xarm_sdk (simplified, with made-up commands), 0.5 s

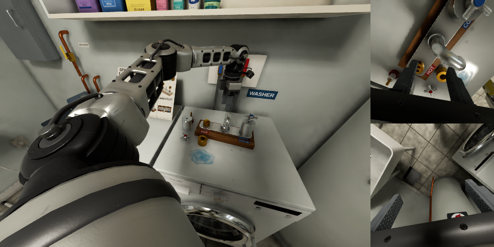R 358 -310 420, 0 0 -100, 0 100 0, 110. L 544 380 189, -1 0 -100, -56 -83 1, 50. Base. Head 55 38. Camera 90 71 474, 46 64 -61, 82 -58 0
right.set_servo_cartesian([358.3, -309.5, 420.0, -179.9, 0.0, 180.0])
right.set_gripper_position(850)
left.set_servo_cartesian([543.6, 379.6, 188.7, 179.6, 0.1, -34.0])
left.set_gripper_position(385)
base.move(0.0, 0.0, 0.0)
head.move(54.6, 37.7)

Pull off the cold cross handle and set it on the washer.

right.set_servo_cartesian([358.4, -309.8, 419.9, -180.0, 0.0, 180.0])
left.set_servo_cartesian([604.4, 290.6, 196.2, 179.8, 0.2, -17.5])
left.set_gripper_position(416)
